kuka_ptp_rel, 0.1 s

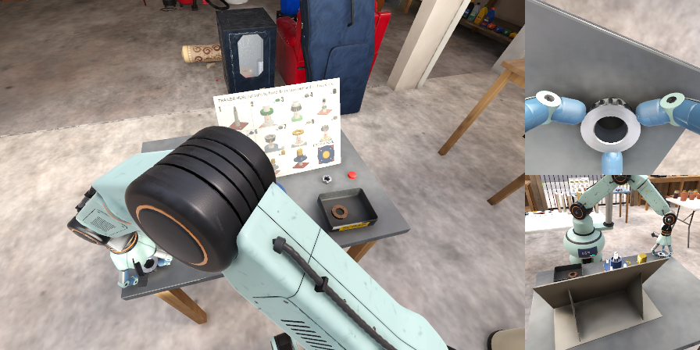R joints -51 41 87 -11 45 -24, 330 443 8, 0 0 -100, 14 99 0, 45, tips 0 -32 133, 26 15 133, -25 14 133. Torso joints 228. Base. Camera 50 193 650, 62 -15 -77, -23 -97 0

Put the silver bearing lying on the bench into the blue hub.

GRIP(41.6)
SET_index({index_x -0.7, index_y -0.7, index_z -1.3})
SET_middle({middle_x -0.3, middle_y 1.0, middle_z -0.9})
